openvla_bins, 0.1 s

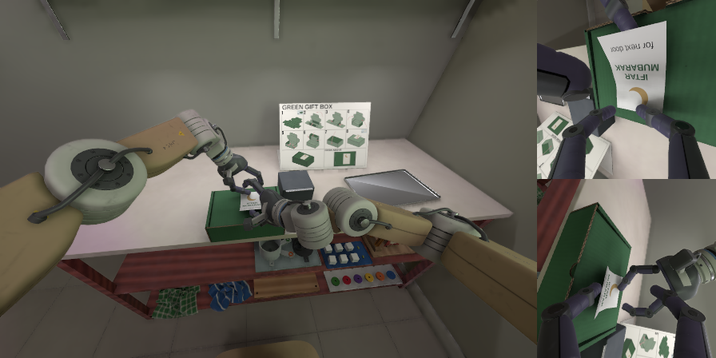R -54 58 518, -57 -10 82, -20 -95 -25, 70, tips 0 -44 146, 0 42 146. L -53 34 609, 49 62 61, -86 45 24, 28, tips 0 22 145, 0 -23 147. Base. Head -6 40. Camera 1323, 0 -76 -64

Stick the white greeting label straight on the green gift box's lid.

138 128 124 133 126 128 142 128 128 128 128 128 128 130 123 123 128 128 128 102 128 128 128 128 128 128 128 128 128 128 128
